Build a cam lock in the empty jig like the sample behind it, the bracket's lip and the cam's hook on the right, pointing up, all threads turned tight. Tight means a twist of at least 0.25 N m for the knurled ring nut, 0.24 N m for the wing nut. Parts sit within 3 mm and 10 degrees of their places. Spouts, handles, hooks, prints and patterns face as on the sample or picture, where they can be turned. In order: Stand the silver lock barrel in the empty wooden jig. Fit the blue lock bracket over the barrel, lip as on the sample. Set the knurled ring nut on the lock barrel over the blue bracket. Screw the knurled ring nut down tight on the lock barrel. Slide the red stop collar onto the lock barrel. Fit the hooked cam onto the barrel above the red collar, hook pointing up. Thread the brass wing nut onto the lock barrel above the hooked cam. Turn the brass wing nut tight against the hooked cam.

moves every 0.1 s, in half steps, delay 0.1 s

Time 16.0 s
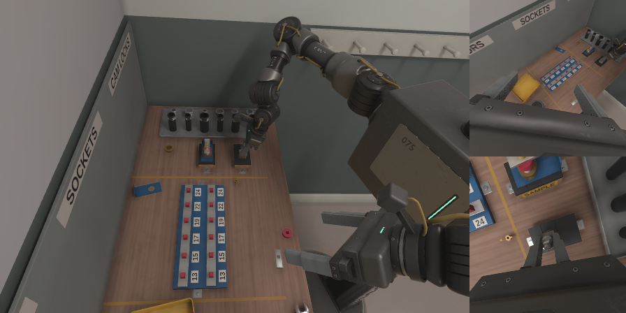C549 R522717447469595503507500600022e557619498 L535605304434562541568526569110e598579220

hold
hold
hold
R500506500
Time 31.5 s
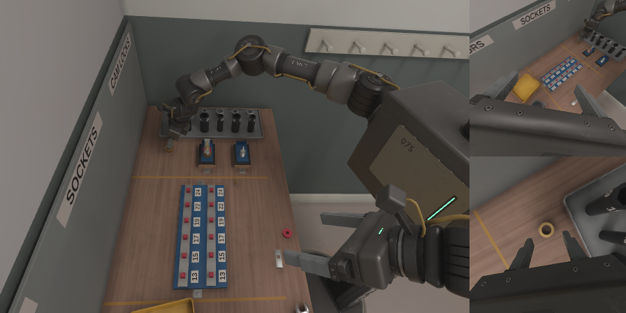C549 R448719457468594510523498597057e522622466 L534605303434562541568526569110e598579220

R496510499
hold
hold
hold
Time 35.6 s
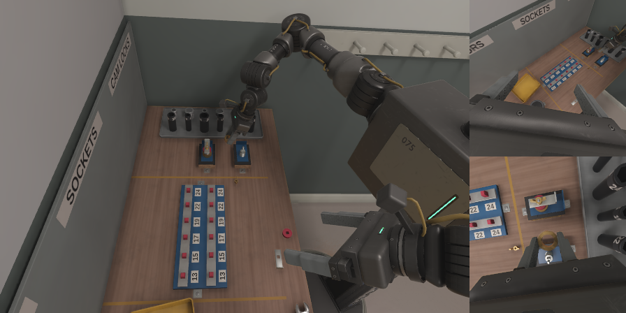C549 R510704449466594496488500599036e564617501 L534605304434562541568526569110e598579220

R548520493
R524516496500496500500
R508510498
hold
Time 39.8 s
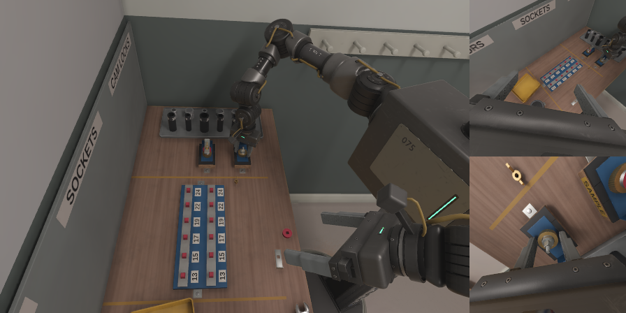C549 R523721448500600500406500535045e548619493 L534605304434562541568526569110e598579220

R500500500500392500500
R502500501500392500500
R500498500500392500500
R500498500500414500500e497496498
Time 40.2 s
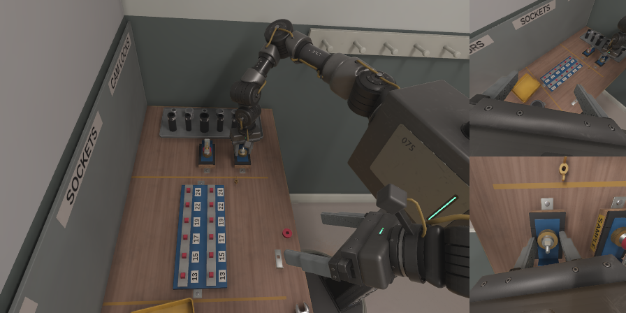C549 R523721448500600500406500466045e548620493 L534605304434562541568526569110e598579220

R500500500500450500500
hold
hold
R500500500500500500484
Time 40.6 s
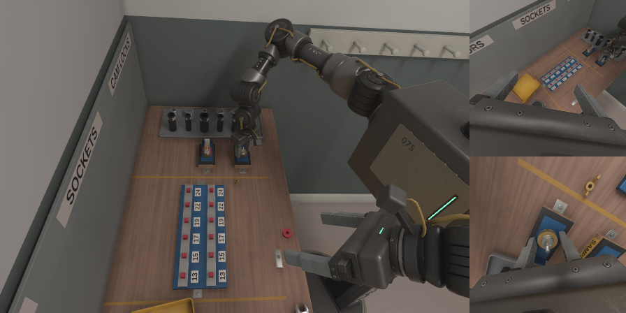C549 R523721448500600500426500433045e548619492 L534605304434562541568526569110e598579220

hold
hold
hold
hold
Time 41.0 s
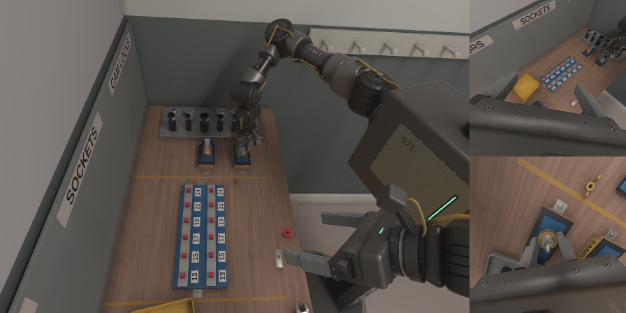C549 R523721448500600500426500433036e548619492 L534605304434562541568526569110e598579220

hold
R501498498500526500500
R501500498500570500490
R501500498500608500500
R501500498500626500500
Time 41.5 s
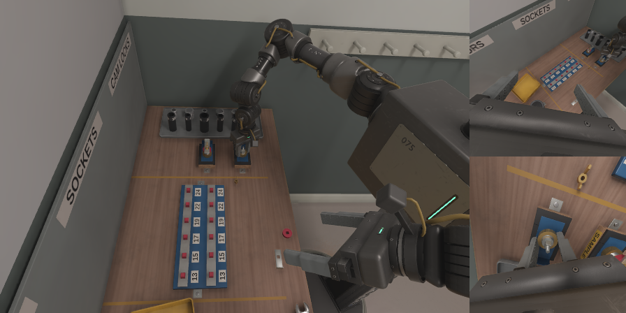C549 R523721448500600500411500454036e548619492 L534605304434562541568526569110e598579220

R501500498500630500500
R501500498500630500500e497496501
R501500498500628500500
R501500498500628500500
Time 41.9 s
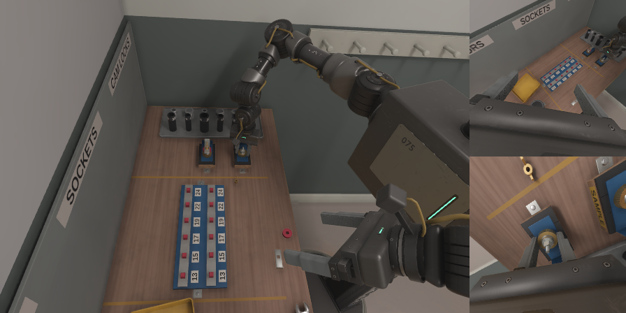C549 R523721448500600500406500535036e548620493 L534605304434562541568526569110e598579220

R500500500500628500500
R500500500500630500500
R500500500500630500500
R500500500500628500500
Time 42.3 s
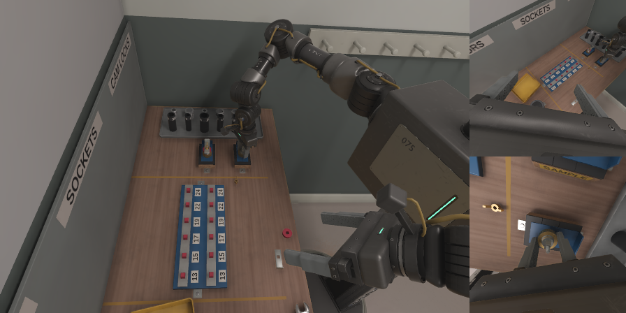C549 R523721448500600500463500593036e548620493 L534605304434562541568526569110e598579220

R500500500500630500500e498498499
R500500500500628500500
R500500500500630500500
R500500500500630500500
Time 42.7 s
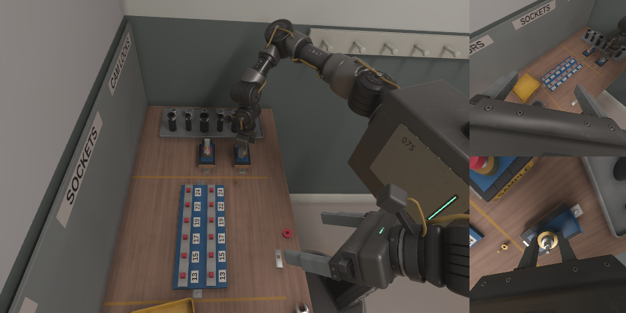C549 R523721448500600500544500590036e548620493 L534605304434562541568526569110e598579220

R500500500500630500500
R500500500500628500500
R500500500500630500500
R500500500500628500500e497498498
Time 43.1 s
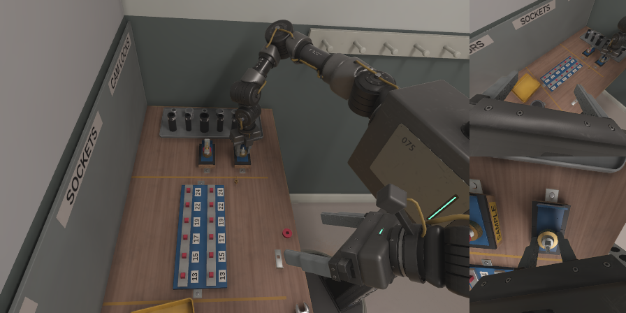C549 R523721448500600500596500528036e549620493 L534605304434562541568526569110e598579220

R500500500500630500500
R500500500500628500500
R500500500500630500500
R500500500500628500500
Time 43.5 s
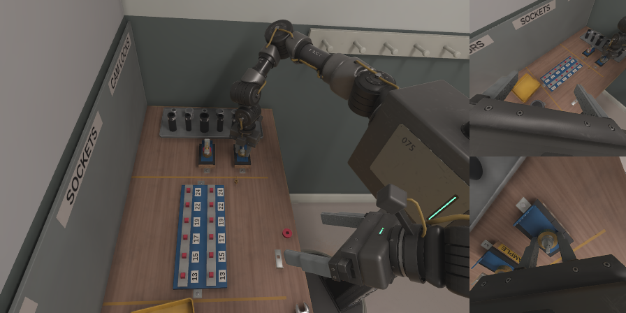C549 R523721448500600500585500447036e548620493 L534605304434562541568526569110e598579220

R500500500500630500500
R500500500500630500500e497496501
R500500500500630500500
R500500500500628500500
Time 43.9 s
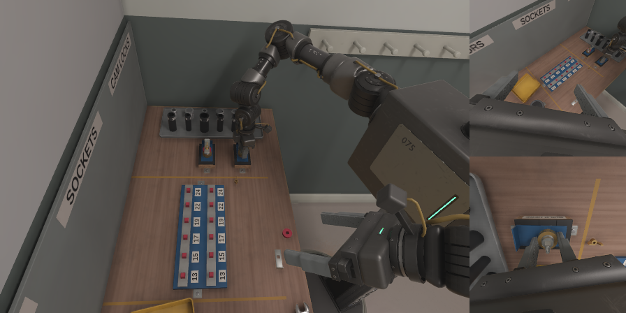C549 R523721448500600500518500402036e548620493 L534605304434562541568526569110e598579220

R501500498500604500500
R501500498500560500500
hold
hold
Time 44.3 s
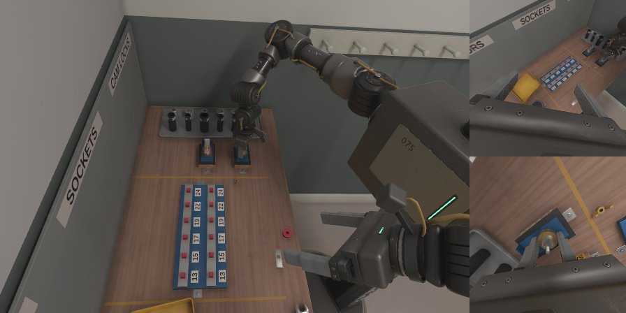C549 R523721448500600500461500408036e548620493 L534605304434562541568526569110e598579220

hold
R501500498500500500510
R501500498500500500509
hold
hold
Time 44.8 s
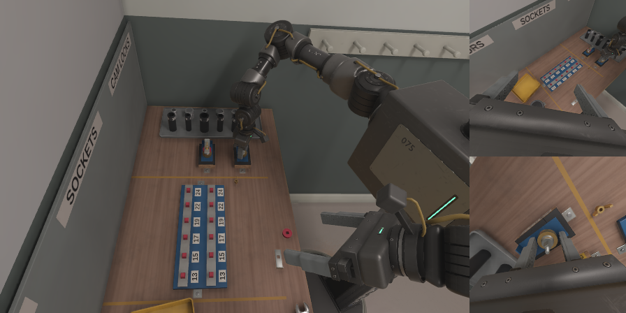C549 R523721447500600500461500408045e548620493 L534605304434562541568526569110e598579220

R502500501500474500500
R502500501500430500500
R499500502500392500500
R500500500500374500500
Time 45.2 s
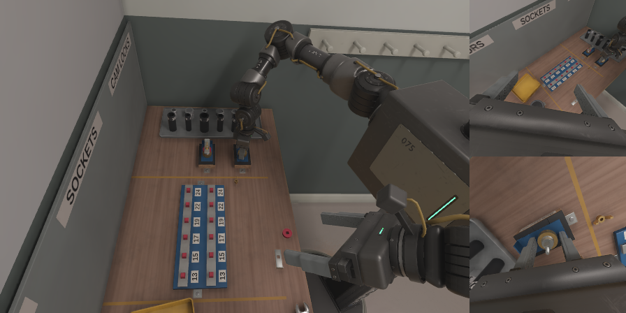C549 R523722447500600500487500401045e548620493 L534605304434562541568526569110e598579220

R500498500500372500500e498496499
R500500500500370500500
R498500499500372500500
R500500500500372500500
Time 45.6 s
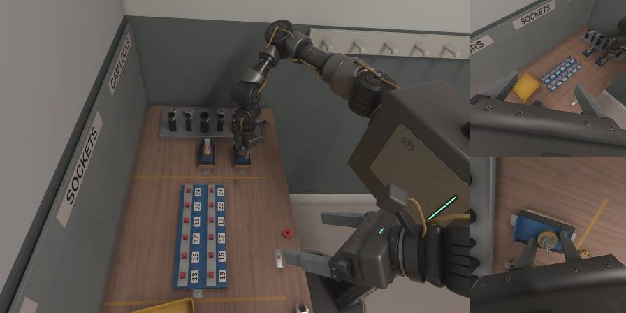C549 R523721448500600500564500424045e548620493 L534605304434562541568526569110e598579220

R500498500500372500500
R502498501500370500500
R500500500500372500500e495496497
R500500500500372500500
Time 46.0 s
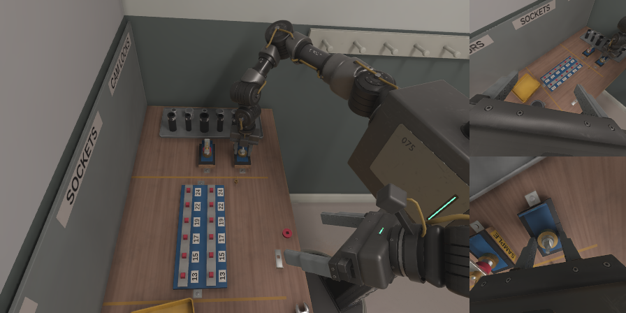C549 R523721448500600500600500496045e549620493 L534605304434562541568526569110e598579220

R498500499500370500500
R502500501500370500500
R502500501500372500500
R500500500500372500500
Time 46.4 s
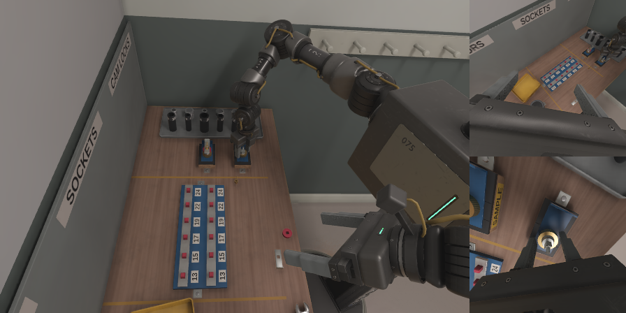C549 R523721448500600500570500572045e548620492 L534605303434562541568526569110e598579220

R500498500500370500500
R500498500500372500500e497494501
R501500498500370500500
R499500497499372502500
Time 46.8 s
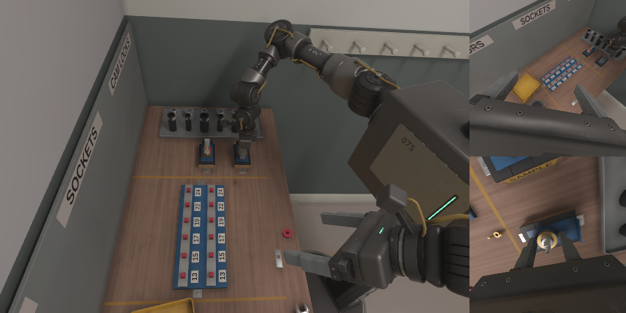C549 R523721448500600500494500600045e548620493 L534605304434562541568526569110e598579220

R501500498500372500500
R502500501500372500500
R502500501500372500500
R500500500500370500500e499494502
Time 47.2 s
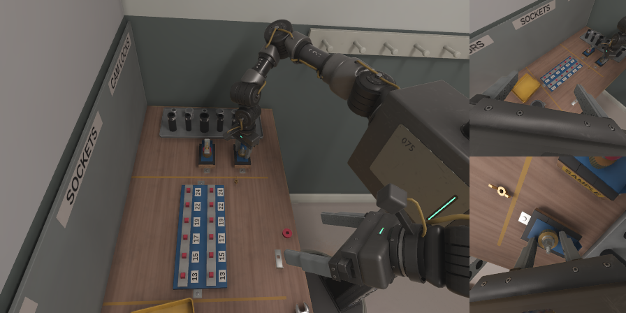C549 R523721447500600500422500562045e548620492 L534605304434562541568526569110e598579220

R500498500500372500500
R498498499500370500500
R500500500500370500500
R500500500500370500500
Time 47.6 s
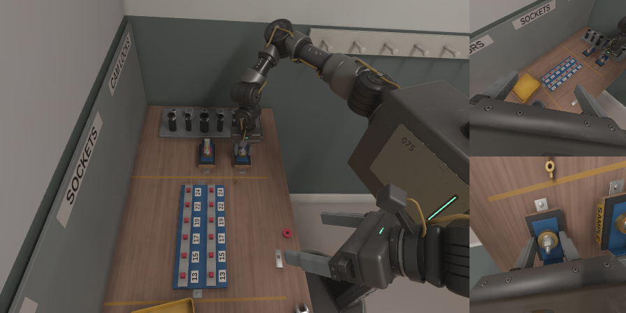C549 R523721447500600500401500484045e548619492 L534605304434562541568526569110e598579220

R502500501500398500500
R502500501500440500500
hold
hold
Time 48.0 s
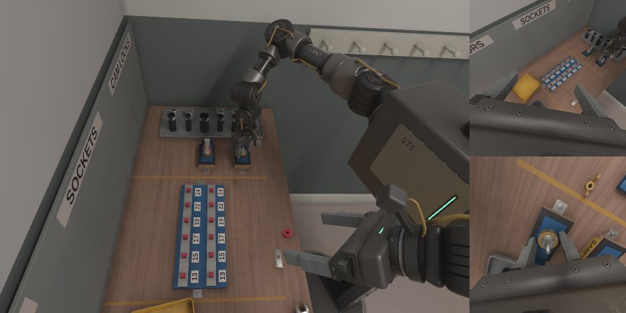C549 R523721448500600500426500433045e548619493 L534605304434562541568526569110e598579220

R500500500500502500484
hold
hold
hold
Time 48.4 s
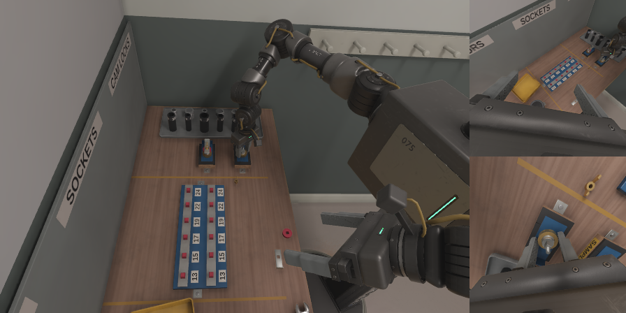C549 R523721448500600500426500433036e548620493 L534605304434562541568526569110e598579220

R500498500
hold
R500498500500524500500
R500500500500568500490
R500500500500608500500e497498498
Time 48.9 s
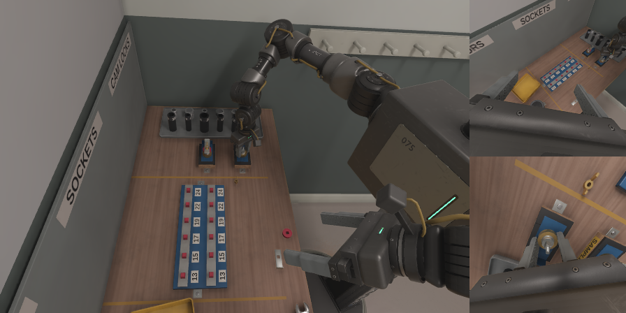C549 R523721448500600500420500440036e548620493 L534605304434562541568526569110e598579220

R500500500500626500500
R500500500500628500500
R500500500500630500500
R500500500500630500500
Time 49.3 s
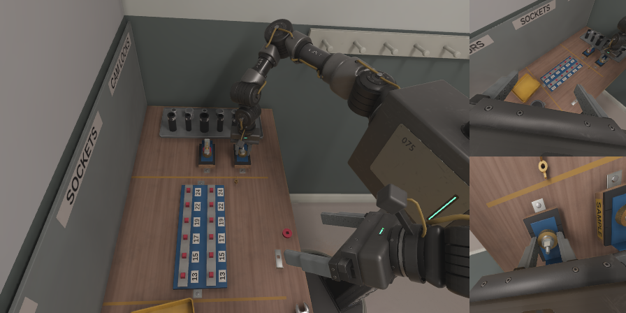C549 R523721447500600500401500514036e548619492 L534605304434562541568526569110e598579220

R500500500500630500500
R500500500500628500500e497496501
R500500500500630500500
R500500500500628500500
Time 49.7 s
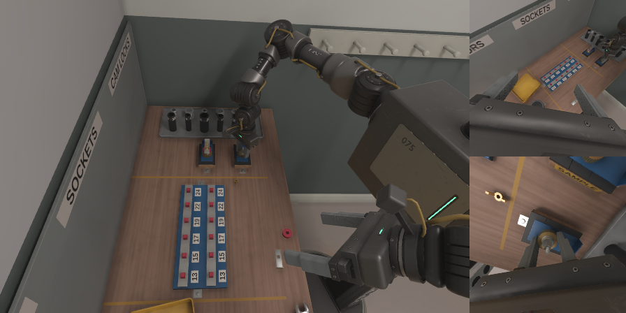C549 R523721448500600500444500583036e548620492 L534605304434562541568526569110e598579220

R500500500500630500500
R501500498500628500500
R501500498500628500500
R501500498500628500500
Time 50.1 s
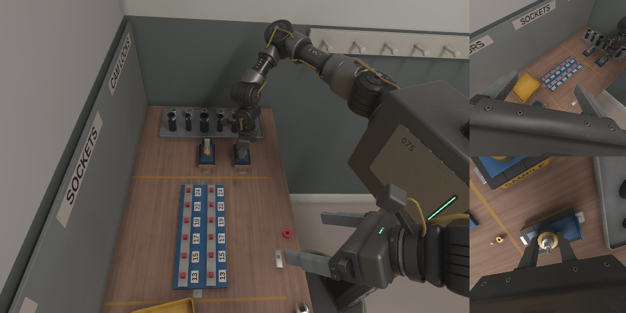C549 R523722448500600500524500597036e548620492 L534605304434562541568526569110e598579220

R501500498500630500500e499496502
R501500498500630500500
R501500498500628500500
R501500498500628500500
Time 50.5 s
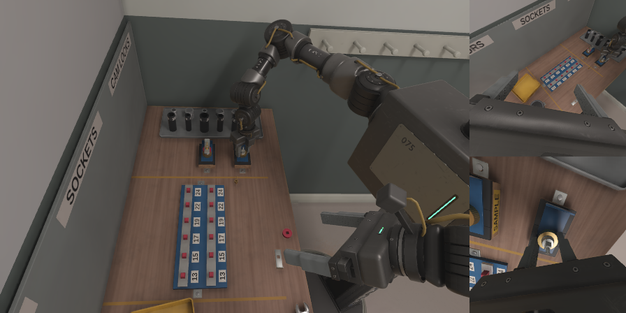C549 R523722448500600500588500547036e548620492 L534605304434562541568526569110e598579220

R501500498500628500500
R501500498500630500500
R501500498500630500500
R501500498500630500500e497498498
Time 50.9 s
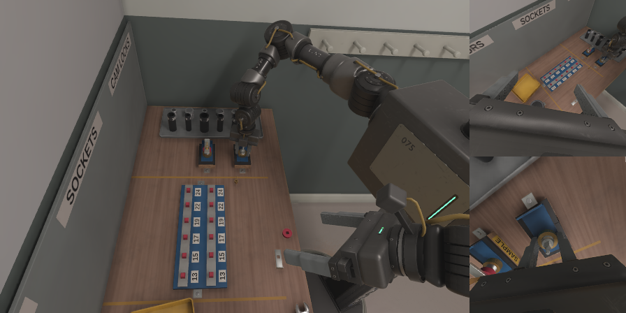C549 R523722448500600500594500466036e548620493 L534605304434562541568526569110e598579220

R500500500500630500500
R500500500500628500500
R500500500500628500500
R500500500500628500500
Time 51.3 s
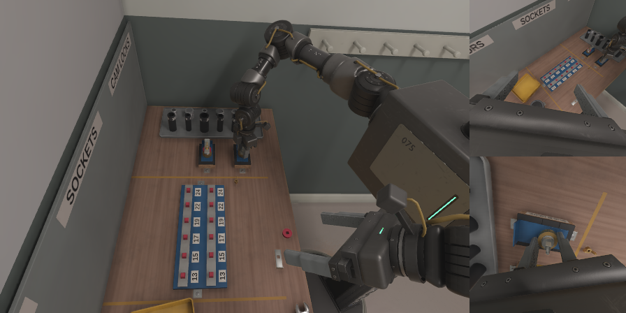C549 R523722448500600500538500408036e548620493 L534605304434562541568526569110e598579220

R500500500500630500500
R500500500500604500500
R500500500500560500500
R500500500500522500500
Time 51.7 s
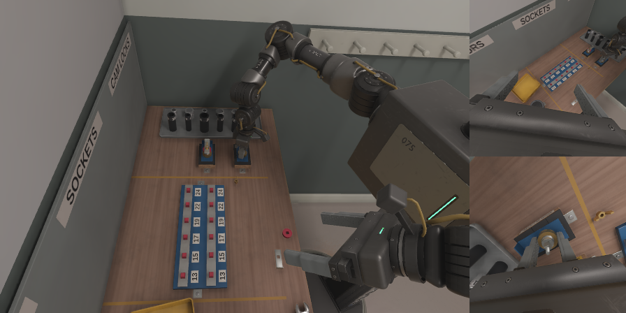C549 R523722448500600500465500406036e549621493 L534605304434562541568526569110e598579220

hold
hold
R500500500500498500510
R500500500500498500509
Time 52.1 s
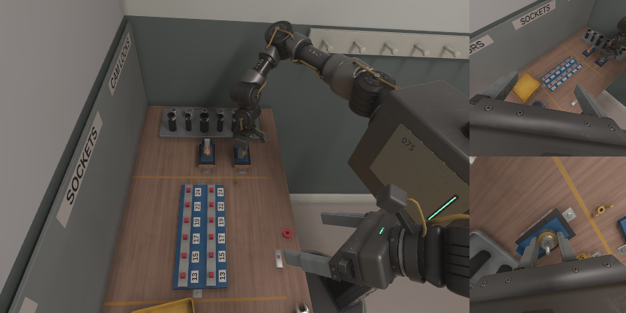C549 R523722448500600500461500408036e549621493 L534605304434562541568526569110e598579220

hold
hold
R500500500500494500500e495494497
R500500500500454500500
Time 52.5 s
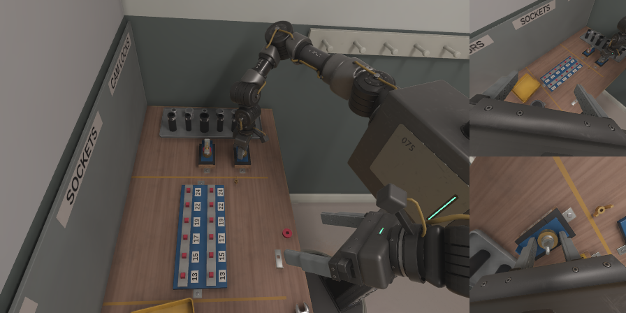C549 R523722448500600500462500408045e549621493 L534605304434562541568526569110e598579220

R500498500500410500500
R501500498500380500500
R500500500500372500500
R500500500500370500500
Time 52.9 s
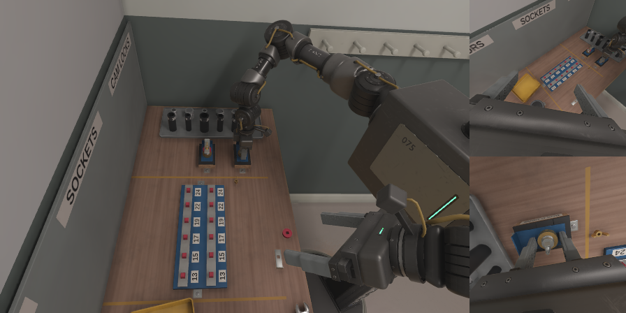C549 R523722448500600500517500401045e548620493 L534605304434562541568526569110e598579220

R500500500500370500500
R500500500500372500500
R500500500500372500500e496494499
R500498500500372500500
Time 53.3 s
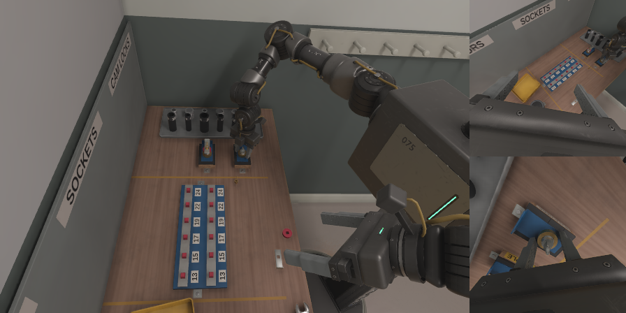C549 R523722448500600500585500447045e548621493 L534605304434562541568526569110e598579220

R501498498499372502500
R501498498500370500500
R500500500500370500500
R500500500500370500500
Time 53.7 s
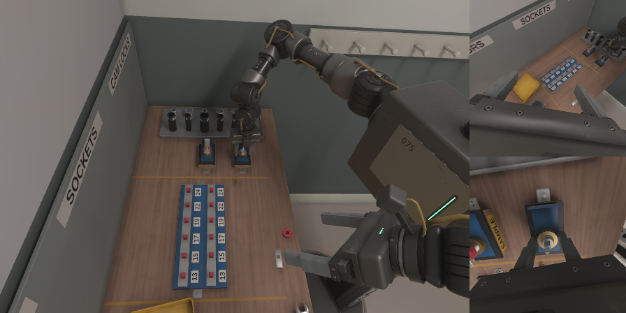C549 R523722447500600500596500527045e548620493 L534605304434562541568526569110e598579220

R502500501500372500500
R500500500500372500500e497496498
R500500500500372500500
R498500499500372500500
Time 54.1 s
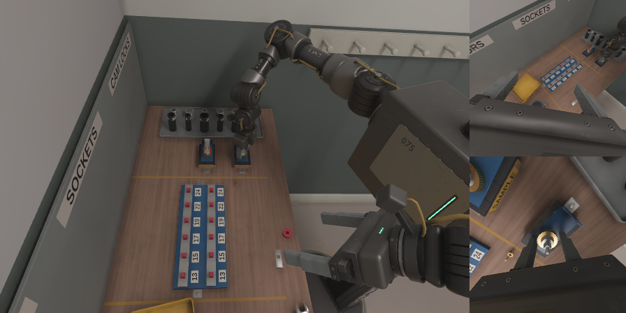C549 R523722448500600500545500590045e548620492 L534605304434562541568526569110e598579220

R502500501500372500500
R500498500500370500500
R500498500500370500500
R500500500500370500500e497494501
